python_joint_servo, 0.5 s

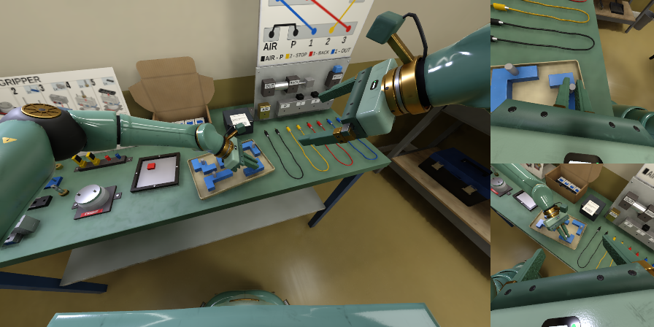R joints 76 58 -40 137 -129 94 -21, 435 -153 304, 54 51 -67, 82 -48 29, 110. L joints 96 20 -118 81 -43 26 -71, 530 -43 46, 6 -75 -66, -100 -8 0, 12. Torso joints 316. Base. Camera 152 -2 498, 64 -1 -76, -2 -100 0
right.servo_j([1.322, 1.005, -0.697, 2.399, -2.246, 1.647, -0.364])
right.gripper.move(0.110)
left.servo_j([1.676, 0.341, -2.064, 1.422, -0.756, 0.462, -1.247])
left.gripper.move(0.012)
torso.move(0.316)
base.move(0.000, 0.000, 0.000)

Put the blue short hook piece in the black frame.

right.servo_j([1.320, 1.006, -0.696, 2.399, -2.245, 1.646, -0.364])
left.servo_j([1.966, 0.392, -2.264, 1.672, -0.700, 0.192, -0.841])
left.gripper.move(0.000)
